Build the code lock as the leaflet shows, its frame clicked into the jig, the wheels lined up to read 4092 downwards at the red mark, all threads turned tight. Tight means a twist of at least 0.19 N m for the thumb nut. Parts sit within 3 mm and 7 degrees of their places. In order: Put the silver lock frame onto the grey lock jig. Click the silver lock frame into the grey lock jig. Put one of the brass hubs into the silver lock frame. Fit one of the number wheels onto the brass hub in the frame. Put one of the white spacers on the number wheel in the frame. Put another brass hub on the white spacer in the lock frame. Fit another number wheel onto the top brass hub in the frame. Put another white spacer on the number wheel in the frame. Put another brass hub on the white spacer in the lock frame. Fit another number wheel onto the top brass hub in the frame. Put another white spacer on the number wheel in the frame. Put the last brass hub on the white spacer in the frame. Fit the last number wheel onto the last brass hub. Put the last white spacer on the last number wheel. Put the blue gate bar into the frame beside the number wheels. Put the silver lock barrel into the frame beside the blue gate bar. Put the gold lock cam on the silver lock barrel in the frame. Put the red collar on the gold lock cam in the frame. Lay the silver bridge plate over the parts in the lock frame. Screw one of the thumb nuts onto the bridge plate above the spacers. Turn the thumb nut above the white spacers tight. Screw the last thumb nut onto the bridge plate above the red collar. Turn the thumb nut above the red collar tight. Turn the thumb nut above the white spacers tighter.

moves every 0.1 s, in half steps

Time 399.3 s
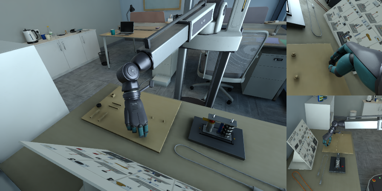C536 R494605331500600501525501403017t515531622i524564622m506562623r492528565l483531557e498550376

R542460497500488500500i499495499
R580458494500478500500m500493497
R606456492500470500500r500501498
R618456491500466498500t501511496
R623456488500466498500
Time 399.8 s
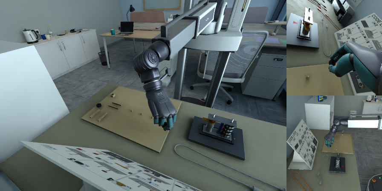C536 R519593329500600500547500412017t515531622i524564622m507562623r492529564l483531556e514540373

R623456488500466498500
R622456491500464498500
R624456490502464498500
R623458488502466498500
R621456489500466498500
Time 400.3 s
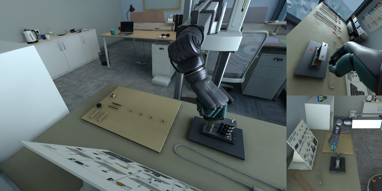C536 R553581327500600501573501431017t515531622i524564622m507562623r492529564l483531556e538529366

R608464492500468498500
R592474493500474498500
R560494493500482498500
R532512496502490498500
R512524499
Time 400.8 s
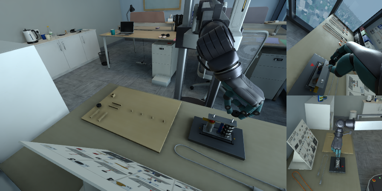C536 R571579325500600501584501446017t515531622i524564622m507562623r492529564l483531556e553526361

R504526500
R500516500
hold
hold
hold
R494500500498500500500
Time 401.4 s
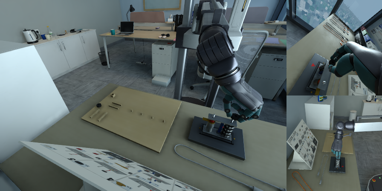C536 R571582325500600501584500446017t515531622i524564622m507562623r492529564l483531556e553529360

R492500501
hold
hold
hold
R498500502498500500500
hold
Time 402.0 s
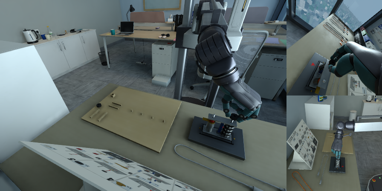C536 R570582326500600500584500446017t515531622i524564622m507562623r492529564l483531556e553529361

R496502500
R496504500
R498506500
hold
R498502500
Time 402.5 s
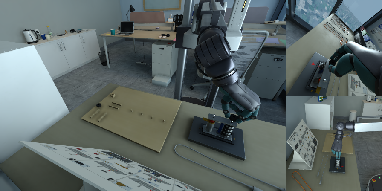C536 R570583326500600500584500446017t515531622i524564622m507562623r492529564l483531556e553530362

hold
hold
hold
R498508500
R498514500
R498510500
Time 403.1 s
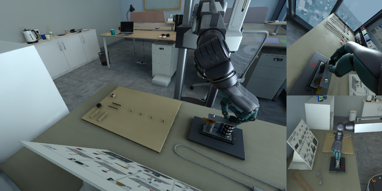C536 R570585326500600500584500446017t515531621i524564622m507562623r492529564l483531556e553532362

hold
hold
R496502500500528500500
R496502500500562500500
R498502500500586502500
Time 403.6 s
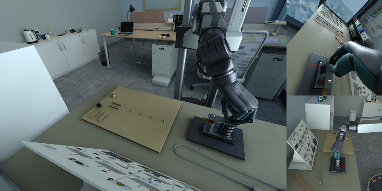C536 R570585326500600500564500423017t515532621i524564623m507562623r492529564l483531556e556532367

R498502500500602502500
R498502500498608500500
R498502500498608500500
R498502500498606502500
R498502500500604502500
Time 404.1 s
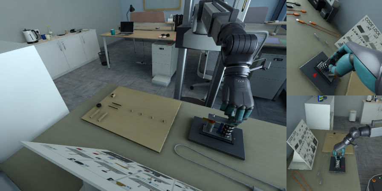C536 R570585326500600501470501405017t515532621i524564623m507562623r492529564l483531556e577532378

R498502500500606502500
R498502498500608502500
R498500498500610502500
R496500498500610502500
R496502498502610502500
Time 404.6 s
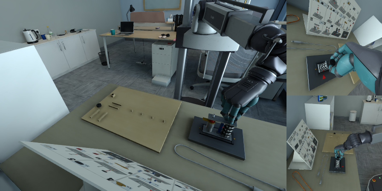C536 R570585326500600500403500476017t515531621i524563622m507561622r492529564l483531556e595532364

R496502498502610502500
R496500498502610502500
R496500498504608500500t502509498i500497500m499496499r500500499
R496500498504596500500t501504499i500499500m500499500
R496500498504574500500t501500500i500501500m500501500r499500500
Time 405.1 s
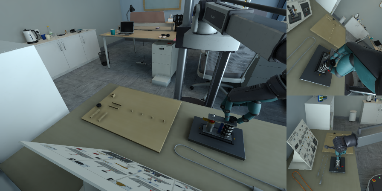C536 R570585326500600501424499565018t513529622i524563623m506562623r492529564l483531556e595532337

R496498498506520502500t501500500r499500500
R496496496510464503500t501500500i500502500m500501500r500500499
R498498498508426501500t501500500i500502500r500500499
R500500500502406500500t501498499i500503500m500502499
R500500502500396500500i500501500m500502499
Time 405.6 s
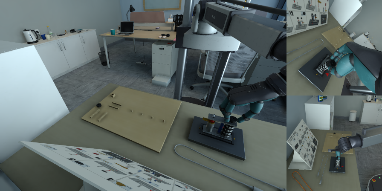C536 R570585326497600505402496519023t514527622i524566622m507564622r492529564l483531557e599533344

R500498502500396502500
R498498502498396502500
R498500502498394500500m500502500r500500503l500500502
R500500502498396498500t500500501i500502500m500503501r500501507l500500508
R498500502498396498500m500503501r500501505l500499508
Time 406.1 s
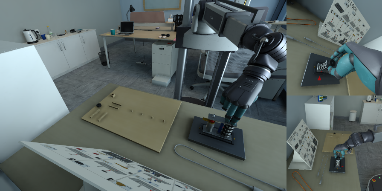C536 R570585326494600501430497429026t514526621i524567623m507567622r492529569l482531561e593532370

R498500502498396498500i500503501r499502509l500500506
R496500502498400498500i500502500l500500505
R496500502498402498500i500501500r499502506l501500504
R496498500498402496500r500501504l500502506
R494498498498400496500l500501502
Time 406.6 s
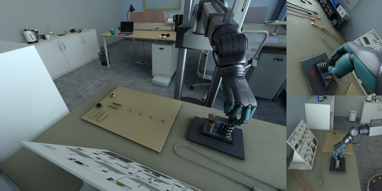C536 R570585326496600497517497401028t514526622i524569623m507569623r491531578l482531569e572532379

R494498498500396496500l500501502
R496500498500394496500l500501502
R498500498500394496500
R498498500502396496500l500501501
R496498498502396496500t501501500i500501500m500499500
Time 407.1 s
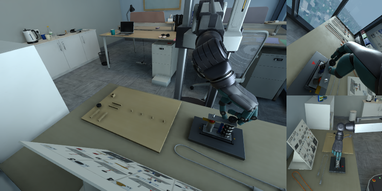C536 R570585326501600495591497460028t514526622i524569623m507569623r492531578l482532570e552532363

R496498498502406496500t501504500i500497500m500496500
R498498498502422498500t500505500m500495500
R498498500502470498500t500505500i500496500m500495500
R498498500504528498500t500504500i500496500m500499500
R500498502502570500500t500502500i500496500
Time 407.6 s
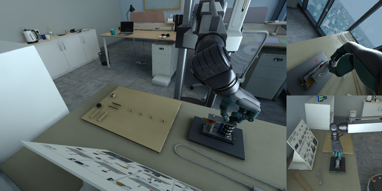C536 R570585326503600497598496483020t514530622i524565623m507565624r492531578l482532570e548533350

R500500500500592500500i500499500m500498499
R498500500500602498500t501506498m499494498r500500498
R498500500500606498500t502510497i499497499m499492498r500499496l501499497
R500500502498606500500t502512496i499494499l502499496
R500498502498604500500i499494498r500499496
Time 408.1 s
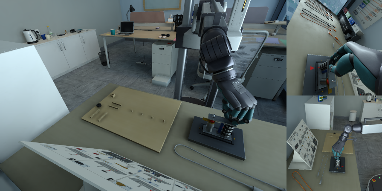C536 R570585326499600496542497409016t514532622i524565623m506562623r492531575l483531567e560532374

R500498500498602500500t502512496i499493498m500495498r500499496l502499496
R502498500498602502500m500494498r500499496l501499496
R502498500498602502500r500499496l501499496
R502498498498600500500r500499496l501499496
R500498496500600502500r500499496l501500497
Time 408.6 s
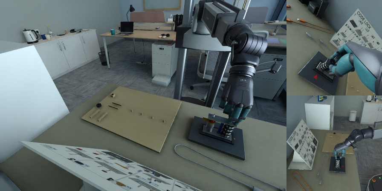C536 R570585326496600499451497413016t514532622i524564623m506562623r492529570l484530561e583532379

R500498496500602502500t503512496r500499496l500500497
R498498496500606502500r500499496
R498498496500606502500
R498498496500606502500r500500496l500501499
R496498496502606502500
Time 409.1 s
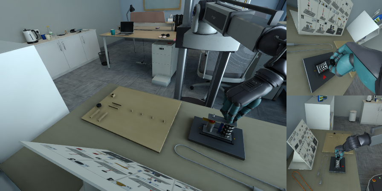C536 R570585326496600502400496492016t513532622i524564622m506561623r492528566l483530558e599533359

R496498496502606502500
R494498496502606500500
R494498496502598500500t502507498i499497499m500498499
R494498496502582500500t501500500i500501500m500501500r500500501
R494498498502558500500t501500500
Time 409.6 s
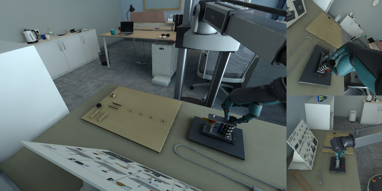C536 R570585326499600505426496567017t512530622i523563622m506562623r492528565l483531557e594533333

R494498498502528500500t501500500i500502500m500501500
Rt502500500m500501500
Ri500502500r500500499
Rt503497499i500504500m500504500
Ri500503500
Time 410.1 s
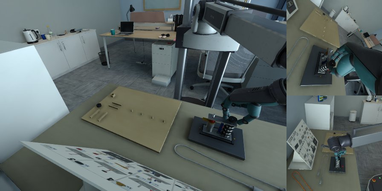C536 R570585326499600506434495575025t513526622i524567622m506565623r492528566l483531558e592533330

Ri500501500
R500500500500488500500i500498500
R500500500500460500500i500499501m500502500r500500503l500500506
R500500500500432498500t501500501i500501501r500500505l499501506
R498500502500412500500r499502508l499501510
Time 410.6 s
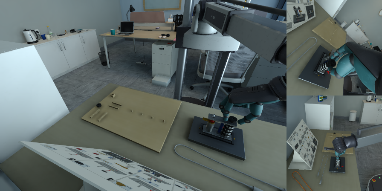C536 R570585325498600505412496547028t514525622i524568623m506568623r492528570l482531562e596533336

R498498502500400500500t501501501r499502506
R500498502500396500500i500501500r499502505l500501504
R500500502498396500500t500501500r500501503l500501502
R498500502496396500500r500501503l500501502
R498500502498394500500
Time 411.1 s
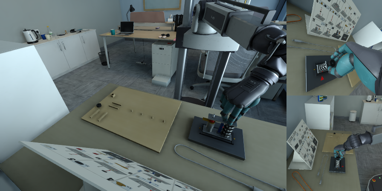C536 R570585326495600502412497452028t515526622i524569623m506569623r492531577l482533569e597532363

R500500502498396500500l500500503
R498500502498396498500
R496500502498398498500l501500501
R494498502496400498500
R494498502496402498500
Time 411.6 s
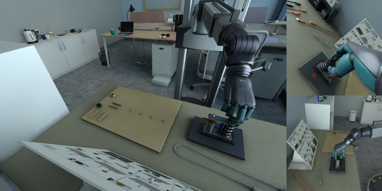C536 R570585326495600498489497401028t515526622i524569623m506569623r492531578l482532570e579532379

R494498500498400498500
R496500498500398496500
R496500498500396496500
R496498498500394496500
R496498498500394496500
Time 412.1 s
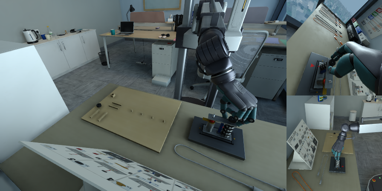C536 R570585326499600495569497428028t515526622i524569623m506569623r492531578l482532570e556532370

R496500498502396496500
R498500500502400498500t500503500i500496500m500497500
R498498498502412498500t500506500i500493500m500495500
R498498498502442498500i500493499m500495500
R498500500502498498500t500506500i500493499m500495500
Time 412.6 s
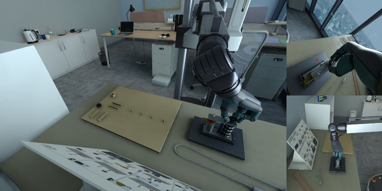C536 R570585326504600496600496500020t515530622i524565623m506565623r492531578l482532570e548533348

R498500502502550498500t500501500i500498500m500499500
R498500502502584500500t501506498i499496500m500498499r500500499
R498500500500600500500t502511496i499495499m500495497r500499496l501499497
R498500500498604500500t503514495i499493499m500492497l501499496
R498500500498606500500r500499496l502499496
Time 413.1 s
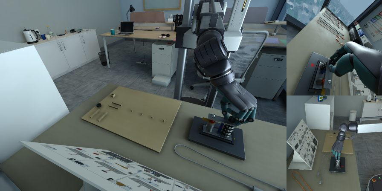C536 R570585326500600496567497426017t515532622i524563623m506564623r492531575l482532567e555533367

R498498500498606500500t502512496r500499496l502499496
R498498500498606500500t501512496r500499496l501500496
R498500500498602500500r500499496l501499496
R498500498498600502500r500499496l501499496
R498500498498598502500r500499496l501500496
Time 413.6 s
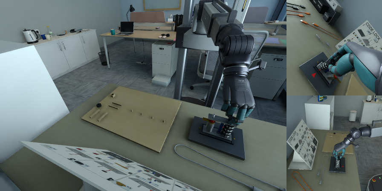C536 R570585326496600498478497403017t515531622i525563623m506564623r492529570l484530561e576532380

R498500498498600502500
R498500498500604502500i498494499r500499496
R496498498500606502500r500499496l500500498
R496498498500604502500
R496500498502604502500
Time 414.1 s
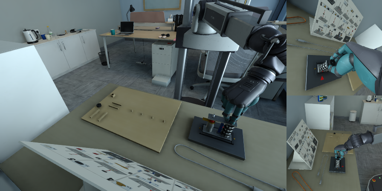C536 R570585326496600501407496464017t515531622i524562623m506563623r492528566l484531557e596533366

R496500498502606502500i499495499m500495498r500500497
R496500498502606502500
R494500498502606500500
R494498498504602500500t502510497i499497499m500496498
R494498500504588500500t501504499i500499500m500499500r500501500
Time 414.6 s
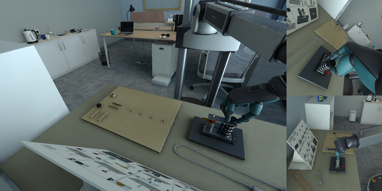C536 R570585326498600505417496556017t514530622i524561623m506563623r492528565l483531556e597533338

R496498500502566500500t501500500i500501500m500501500r500500501
R496498500502514500500t501500500
R498500500502460498500t501500500i500502501m500501500
R500500500502422498500t501500500m500501500r500500499
R500500502500404500500t500498499i500504500m500503500
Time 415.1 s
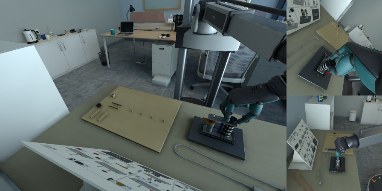C536 R570585325498600505407496536022t515527623i524563623m507565623r492528566l484531557e597533339

R500500502500396500500t500496499i500507500m500505500r500500503l500500502
R498498502498394500500i500506500m500504500r499501506l499500508
R498500502498396500500t500499500l499500507
R498500502498396500500t500501500i500501499l499502510
R500500502498394500500r500502505
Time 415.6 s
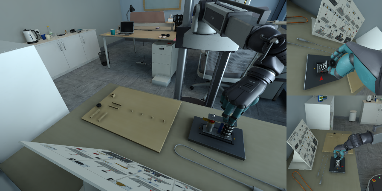C536 R570585326495600502413497451029t515525622i524569623m507569623r492529572l482531564e595532366

R498500502498394500500r500502505
R498500502498398498500r500501503l500501504
R496500502498400498500r500501502
R494498500498400498500
R494498500498400496500
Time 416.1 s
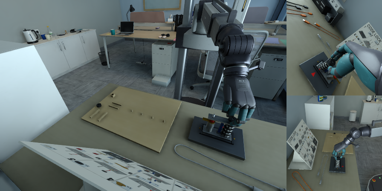C536 R570585326495600498500498400028t515526622i524569623m507569623r492531578l482532570e576532379

R496498498498398496500
R496500498498396496500
R496500498500396496500
R496498498500396496500
R496498498500394496500
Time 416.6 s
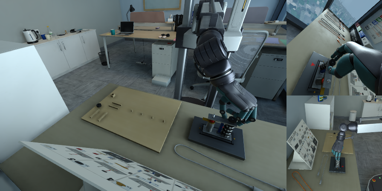C536 R570585326501600495583497444028t515526622i524569623m507569623r492531578l482532570e554533367

R498500498502396498500t500501500i500501500m500498500
R496500498502406498500t500504500i500498500m500495500
R496498498502422498500t500505500m500494500
R498498498502452498500m500494500
Rt500504500i500497500m500500499
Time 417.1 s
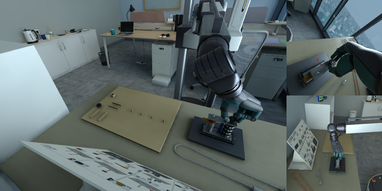C536 R570585326504600497600496507021t515530622i524567623m506565624r492531578l482532570e548533346

Rt500504500
Rt500499500i500497500
Ri500497500
R498500500500522500500
R500500500500552500500t500501500i499500500
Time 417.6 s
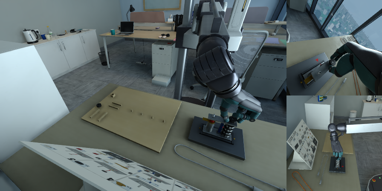C536 R570585326504600497600496501021t515530622i524565623m506567623r492531578l482532570e548533347

R500498502500578500500t500507498i499499499m500498499r500500499l501500500
R498498502500594500500t501511497i499497499m500496499r500499496l501499497
R498500502498602500500t502513496i499495499m500495498l502499496
R500500502498604500500i499494499r500499496
R502500500498604500500r500499496l502500496
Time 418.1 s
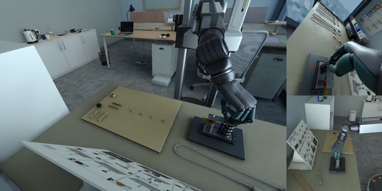C536 R570585326500600496557497418017t514533621i524565623m507564622r492530574l483531566e557533370

R502500500498604500500t503510497m499496499r500499496l501499496
R500500500498602500500r500499496
R500500498498600502500r500499496l501499496
R500500498498598502500r500499496l501500496
R500500498498600502500
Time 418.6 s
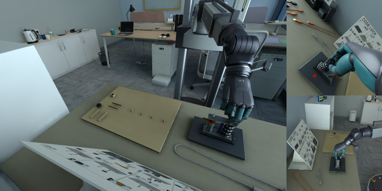C536 R570585326497600498475497403017t515532622i524565623m506564622r492529570l484530560e579533380

R500500496500600502500m500498499r500499496
R498500496502602502500r500499496l500500498
R498500496502606504500
R498500496502606504500
R496500496502604502500
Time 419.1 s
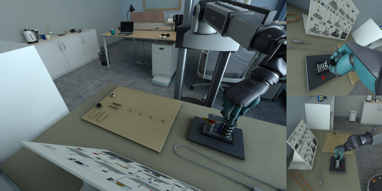C536 R571585326496600502403497475017t514532622i524564623m506563622r492528566l483530557e597533363

R494500496502604502500t503512496r499501498l500501500
R494500496502606502500
R494500496504604500500t503512496i499496499
R494500498504596500500t501506499i500498500m500499500
R494498498504580500500t501500500i500501500m500501500r501499501l500499500
